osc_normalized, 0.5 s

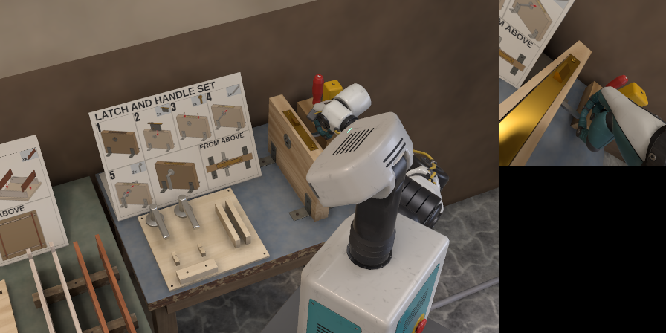R 449 -653 118, 0 0 -100, 87 -50 0, 0, tips 17 39 106, 19 50 108, 7 44 67, -10 42 60, -21 41 54. Base. Camera -276 672 1498, 42 -57 -71, -81 -59 0

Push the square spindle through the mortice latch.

[0.040, 0.061, 0.009, 0.000, 0.000, 0.000, 1.00, 0.000, 0.000, 0.000, 0.000, 0.000, 0.000, 0.000, 0.000, 0.000, 0.001, 0.001, -0.007, -0.002, 0.000, -0.006, 0.000, 0.000, 0.000]
